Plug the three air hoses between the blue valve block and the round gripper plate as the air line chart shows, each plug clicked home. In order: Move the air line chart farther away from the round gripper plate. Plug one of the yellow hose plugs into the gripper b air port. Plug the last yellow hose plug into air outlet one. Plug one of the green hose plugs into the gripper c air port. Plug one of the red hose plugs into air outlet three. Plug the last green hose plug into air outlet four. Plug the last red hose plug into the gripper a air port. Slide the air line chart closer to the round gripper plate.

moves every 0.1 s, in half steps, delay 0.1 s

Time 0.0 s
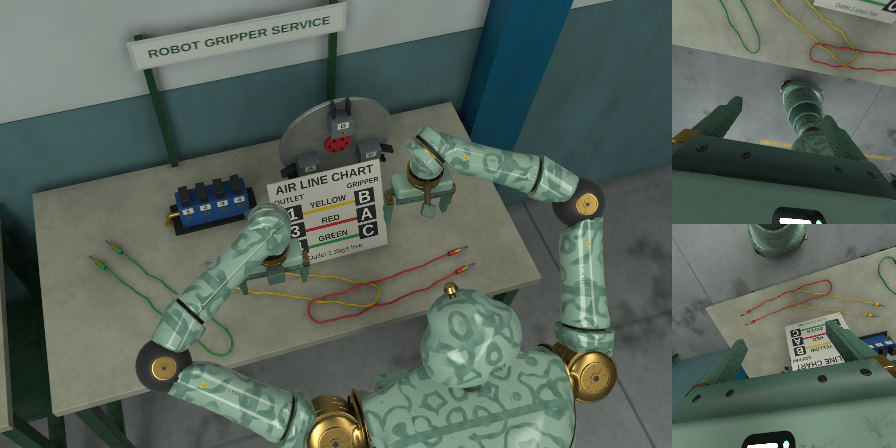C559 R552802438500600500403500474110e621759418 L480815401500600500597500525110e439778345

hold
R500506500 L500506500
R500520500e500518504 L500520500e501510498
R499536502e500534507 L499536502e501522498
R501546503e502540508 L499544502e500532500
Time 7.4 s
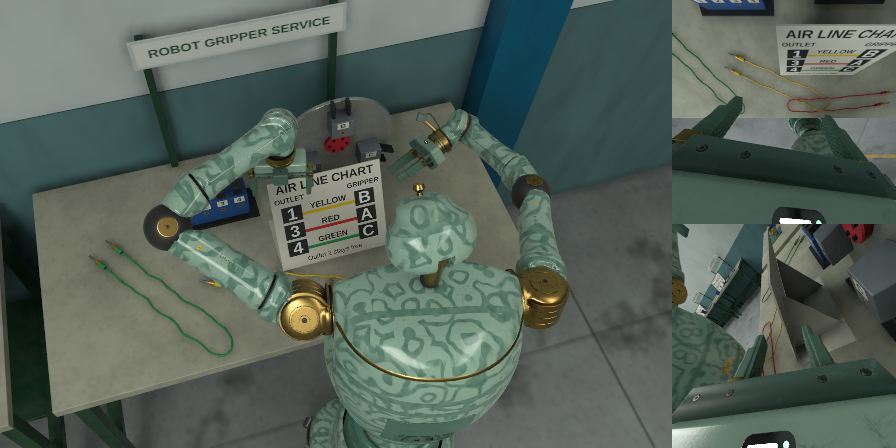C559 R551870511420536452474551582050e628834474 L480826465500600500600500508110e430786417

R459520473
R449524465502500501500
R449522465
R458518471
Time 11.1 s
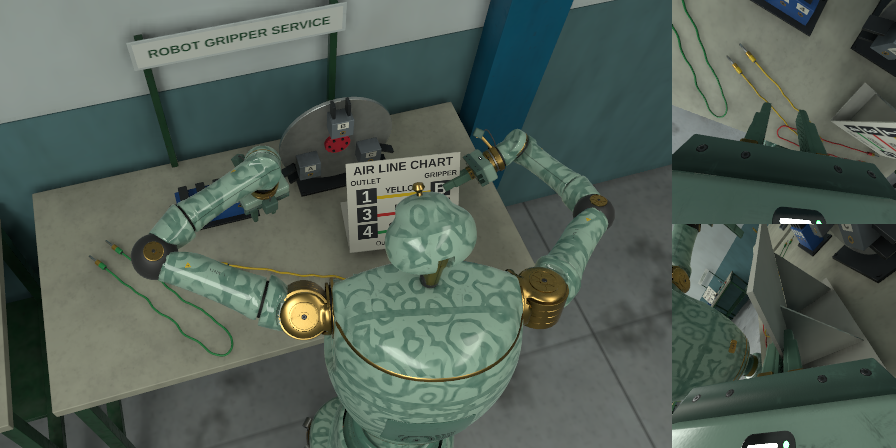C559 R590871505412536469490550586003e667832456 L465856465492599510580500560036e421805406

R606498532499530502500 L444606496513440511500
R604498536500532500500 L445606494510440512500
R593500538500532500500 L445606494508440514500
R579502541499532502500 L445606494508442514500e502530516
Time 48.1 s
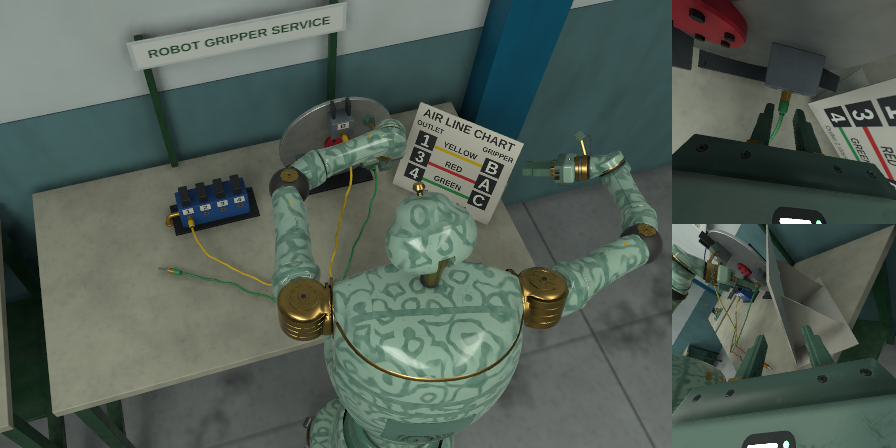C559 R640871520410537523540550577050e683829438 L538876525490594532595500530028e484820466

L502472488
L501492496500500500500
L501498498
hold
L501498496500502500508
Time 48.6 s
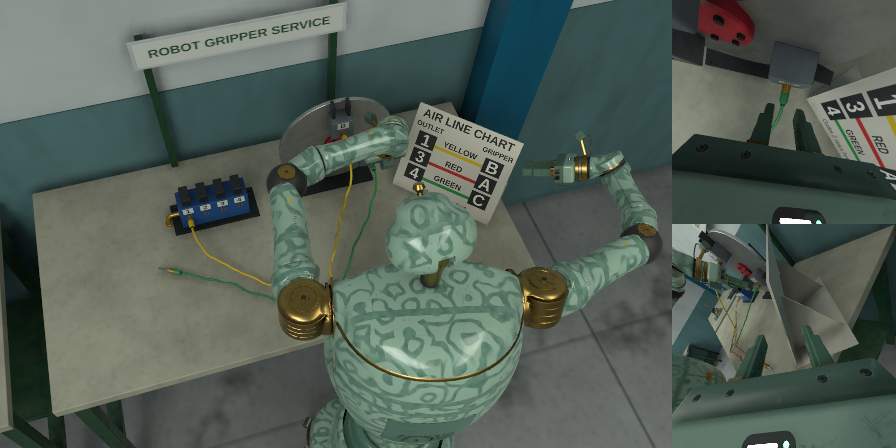C559 R640871520410537523540550577050e683829438 L538873523490594533595500530028e484818466

L513494488500512500500
L528490472500526500500
L548504454500542500500
L567524438500554500500
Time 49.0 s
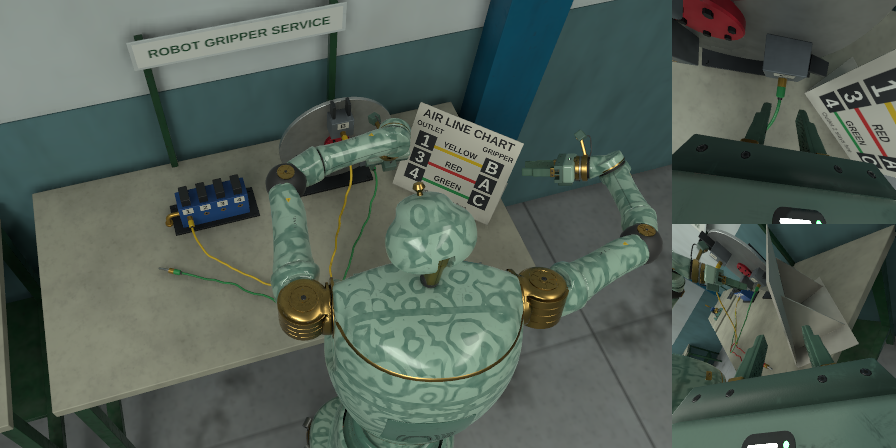C559 R640871520410537523540550577050e683829438 L543872519494594534599500516036e483819466

L577536429500560500500
L578540425500560500500
L578540425500560500500
L579540423500562500500
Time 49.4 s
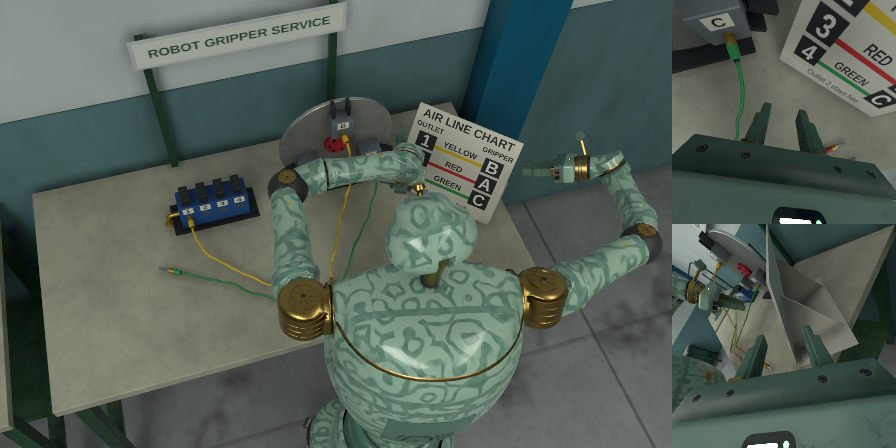C559 R640871520410537523540550577050e683829438 L559880504509594533596500472036e486827466

L577540422500562500500
L577540422501560498500
L577540422501560498500
L575540426500560500500
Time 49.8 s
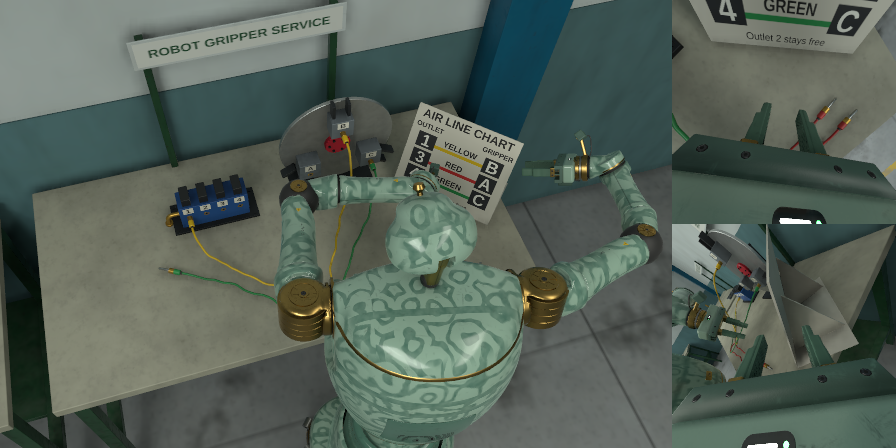C559 R640871520410537523540550577050e683829438 L576889487523594526573501432036e494836465

L568548440500554500500
L556556459501544498500
L538554478499528497500
L521544495500514500500
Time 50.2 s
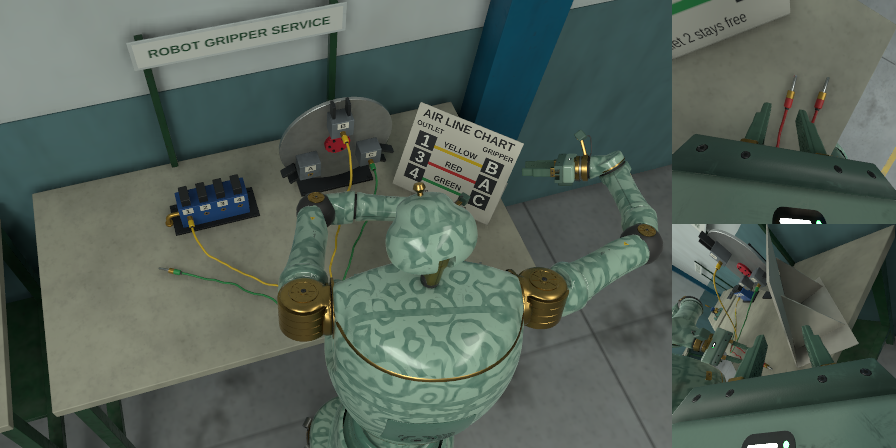C559 R640871520410537523540550577050e683829438 L590900476531594515543500410036e502845462

L508524501500506500500
hold
hold
hold
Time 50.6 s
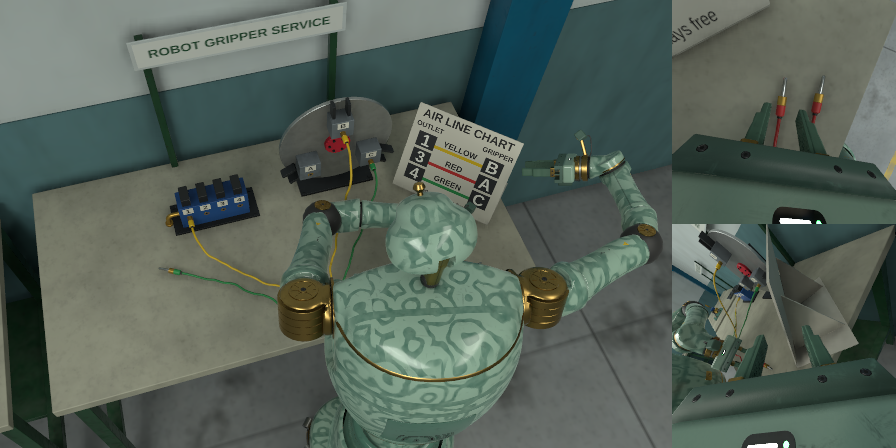C559 R640871520410537523540550577050e683829438 L592905476531594513539500408036e504847461

hold
L496516500500494500500
L491530501500490500500
L493530502
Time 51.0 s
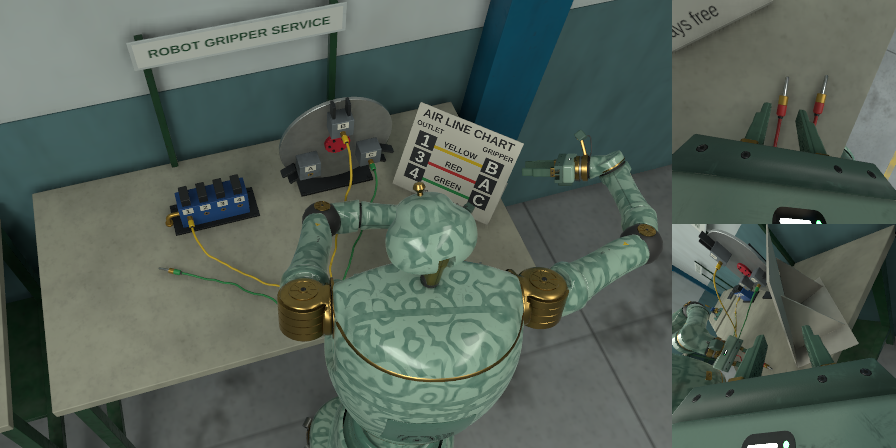C559 R640871520410537523540550577050e683829438 L591908476531594514543500410036e503849460

L499524502
L504522501
L504520500
L504510501
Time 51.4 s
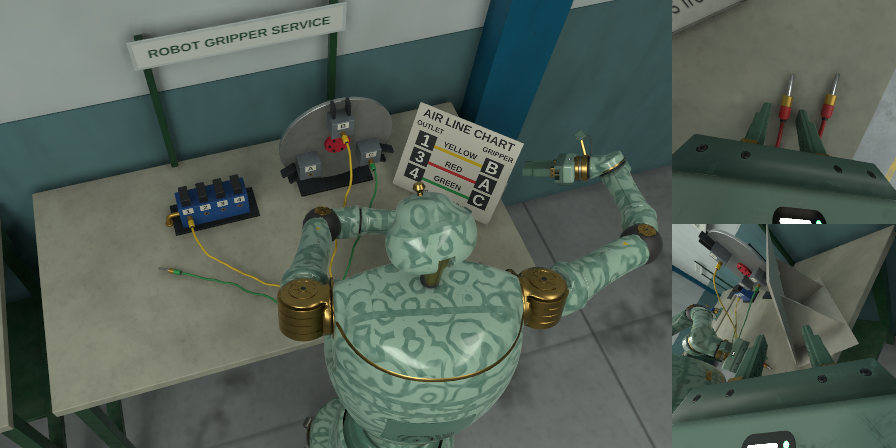C559 R640871520410537523540550577050e683829438 L592914476531594515543500410036e504852459

hold
L500502500500498500464
hold
hold
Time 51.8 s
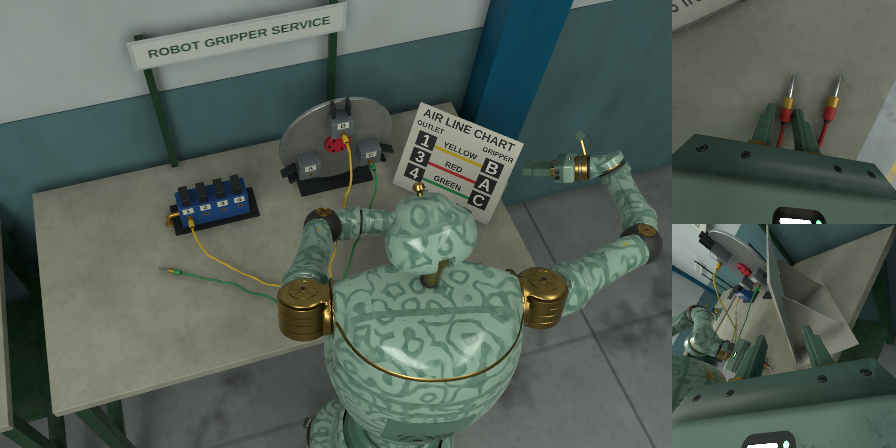C559 R640871520410537523540550577050e683829438 L591914477530594515544501410014e504852459

hold
L501488498
L501466498
L501448498
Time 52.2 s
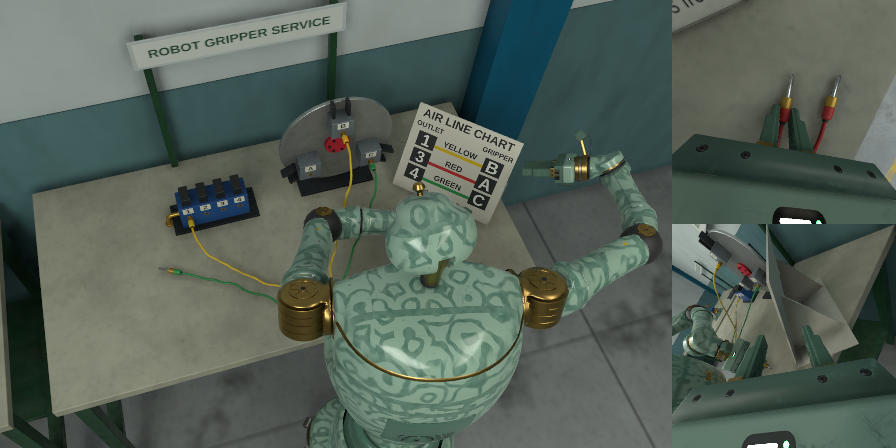C559 R640871520410537523540550577050e683829438 L592910477530594515544500410014e504850460

L499448497
L498464499
L500484500
hold
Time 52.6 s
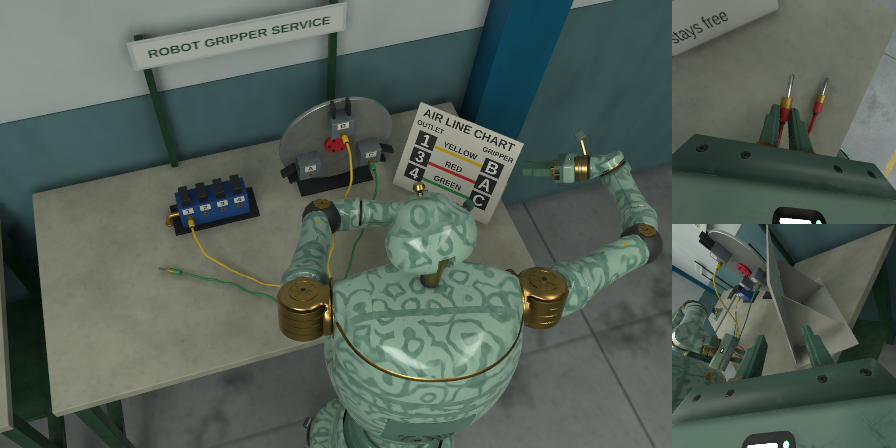C559 R640871520410537523540550577050e683829438 L592903477530594515544500410014e504846462

hold
hold
hold
L479480492498496499500
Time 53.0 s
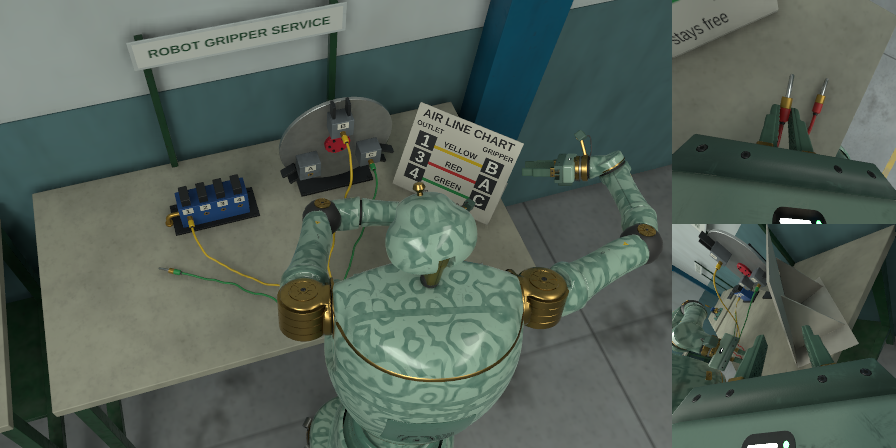C559 R640871520410537523540550577050e683829438 L592903477530594515544500410014e504846462

L455462483496492500500
L425460473491486501500
L400466464485480501500
L387470461482478502500
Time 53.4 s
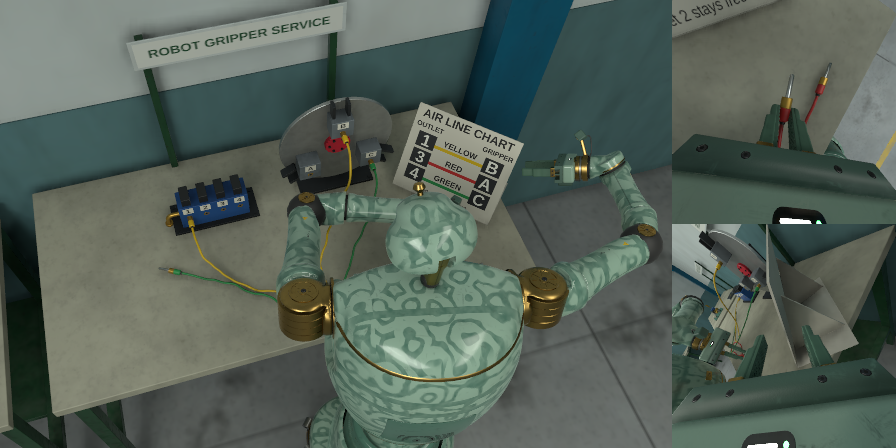C559 R640871520410537523540550577050e683829438 L577895472530595513553495416014e489841463

L380470460481478504500
L377470463481480504500
L375470467479480505500
L374470471479478505500
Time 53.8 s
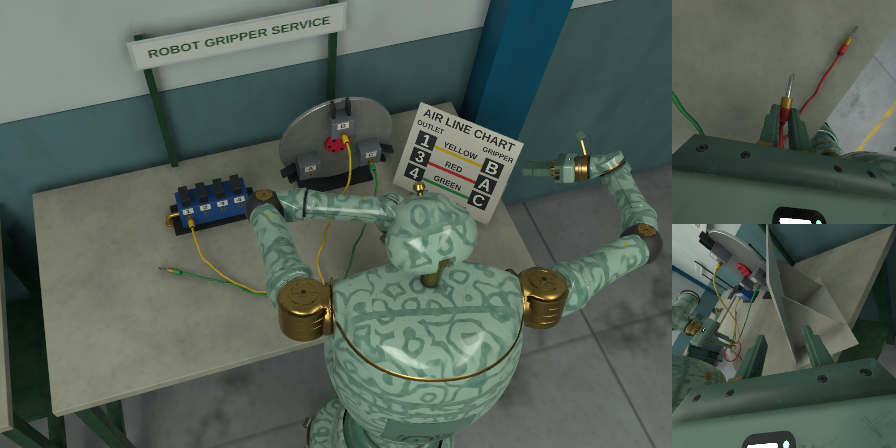C559 R640871520410537523540550577050e683829438 L551888464527596505566485427014e464834459

L374470475479478505500
L373474479478480502500
L372480487480478503500
L371488502488470504500
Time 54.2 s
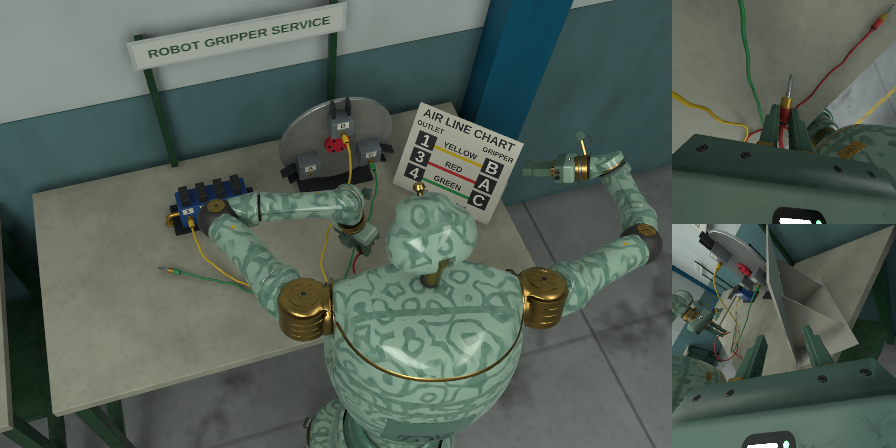C559 R640871520410537523540550577050e683829438 L524883460526596495578476442014e440827443

L371494517497460507500
L373504528507452509500
L374512539514448509500
L372516543514446509500
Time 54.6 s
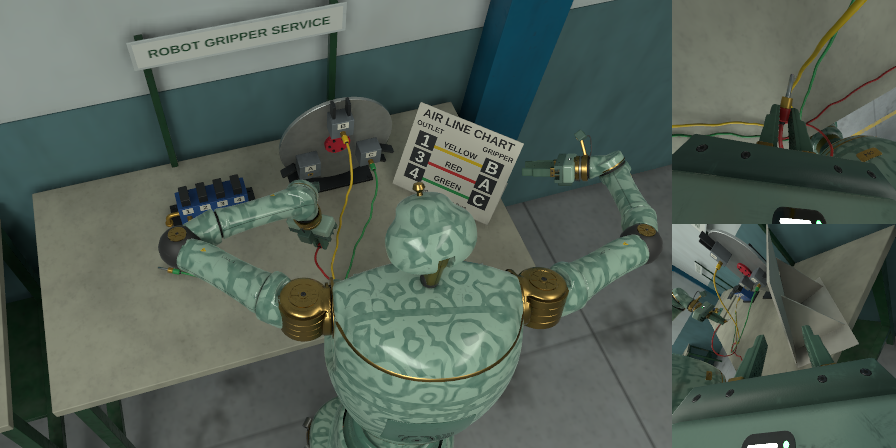C559 R640871520410537523540550577050e683829438 L497883466521597506594481470014e425824422

L371516545515446510500
L370518542517450513500
L371518536516458515500
L370518532517462517500
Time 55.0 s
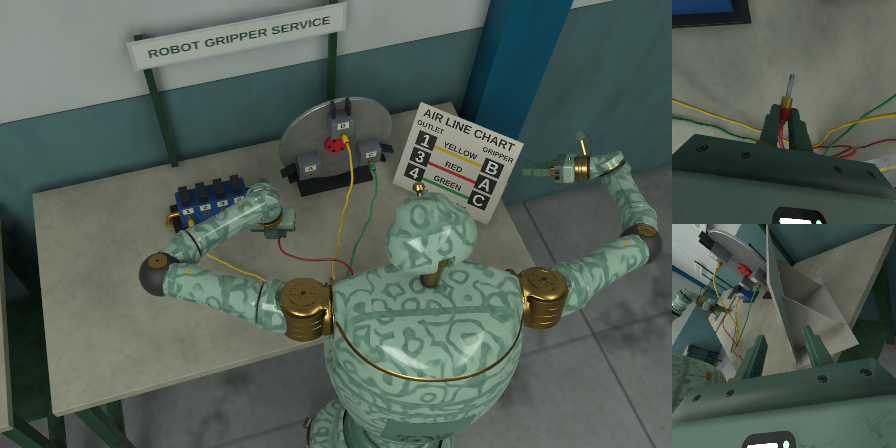C559 R640871520410537523540550577050e683829438 L469887475508597522600491504014e420823407

L376520527517462517500
L396526526514468514500
L418530529511476511500
L448534529506484507500
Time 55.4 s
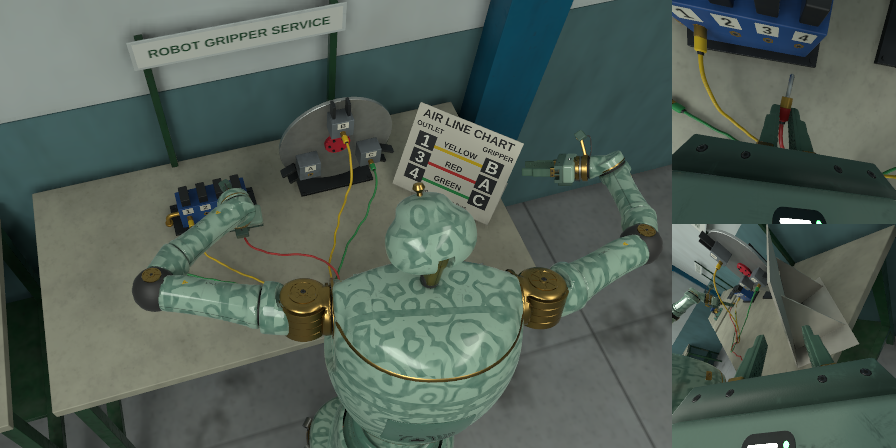C559 R640871520410537523540550577050e683829438 L446893481492594532596499527014e419823401

L471534525
L486520514
L494506504500498500500
hold
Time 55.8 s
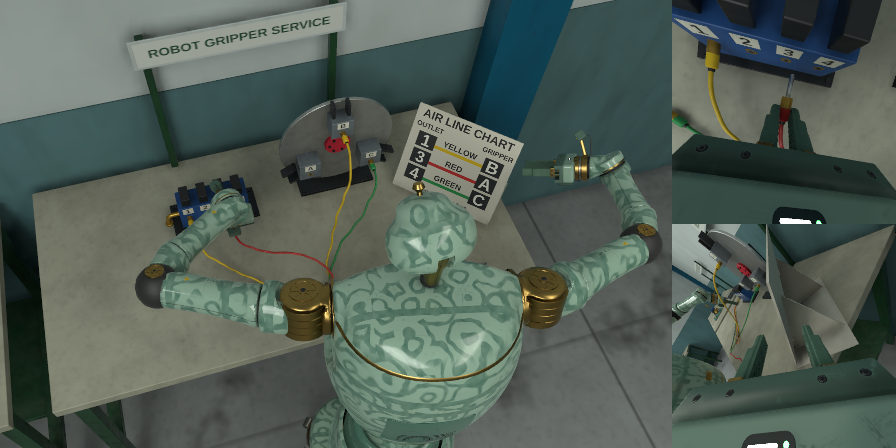C559 R640871520410537523540550577050e683829438 L442897484490594532595500530014e419825404

hold
hold
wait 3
L492508503
L484518509
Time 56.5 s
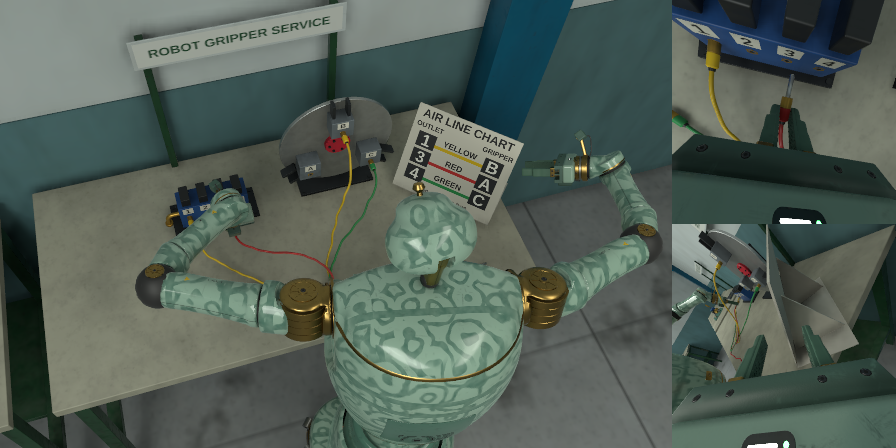C559 R640871520410537523540550577050e683829438 L442897484490594532595500530014e419825404

L483518511
L485512511
L491506512502502501500
L495502513
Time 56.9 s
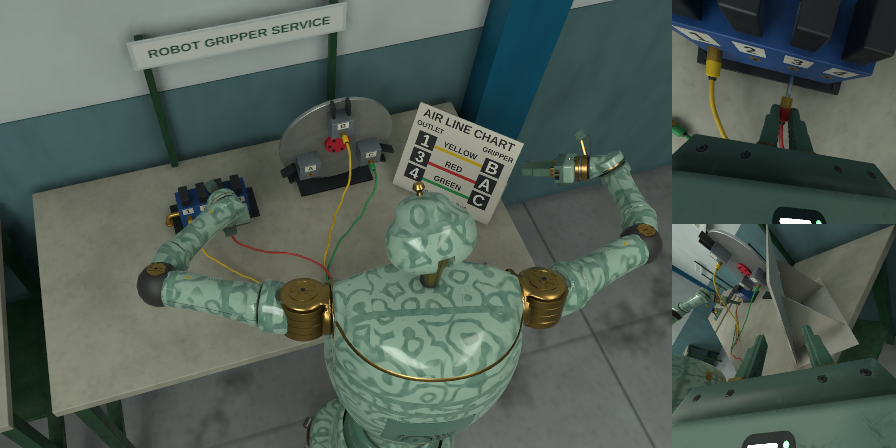C559 R640871520410537523540550577050e683829438 L439901487490594532595500530014e420826406

L494498515
L494498515
L496500509
hold
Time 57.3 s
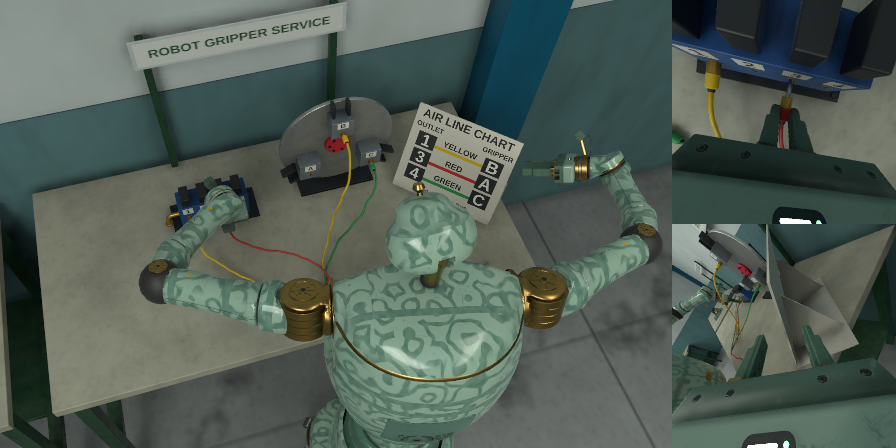C559 R640871520410537523540550577050e683829438 L438901490490594533596500530014e420827408

L500498500
hold
hold
hold
L496500509
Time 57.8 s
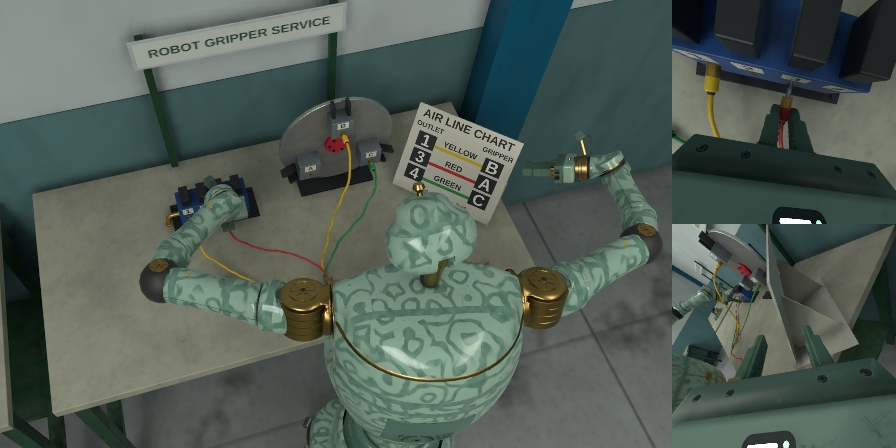C559 R640871520410537523540550577050e683829438 L438901490490594533596500530014e420827408

L495500519
L493498525
L493498525
L491500529
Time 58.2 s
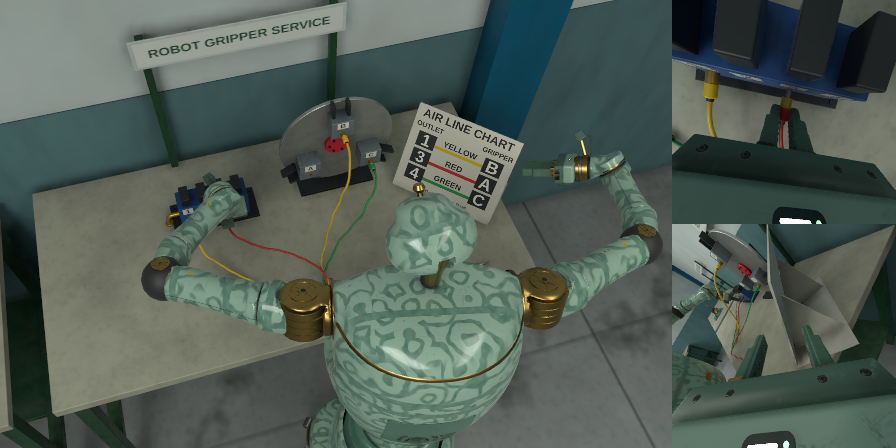C559 R640871519410537523540550577050e683829438 L437901493490594532595500530014e421827411

L490500531
L491500522
hold
hold
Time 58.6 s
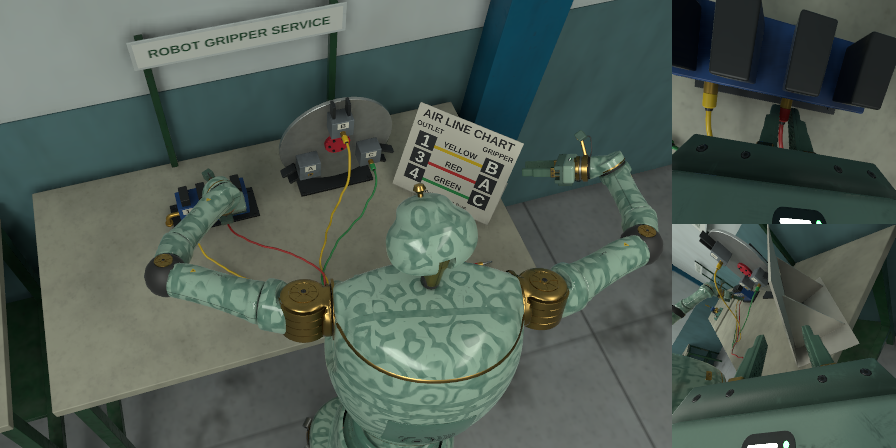C559 R640871519410537523540550577050e683829438 L436901495490595531596500530014e422828413

hold
L498498506
L500498494
L503498493
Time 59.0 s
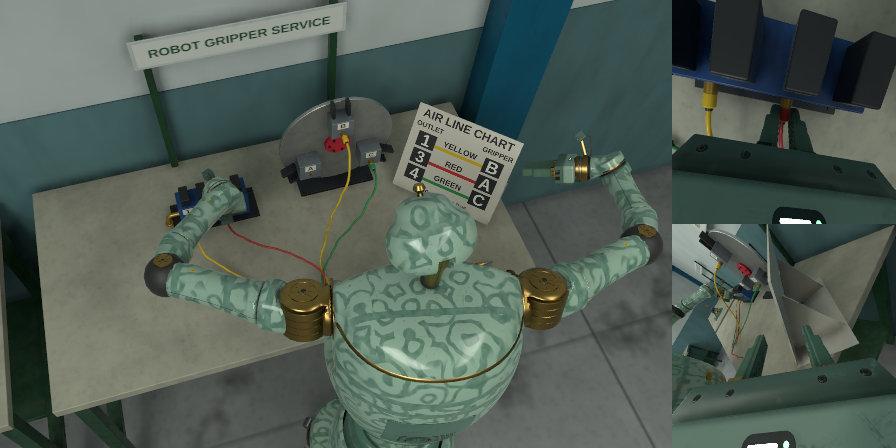C559 R640871520410537523540550577050e683829438 L436901495490594532595500530014e422828412

L502498494
hold
hold
hold
L501498498500500500514
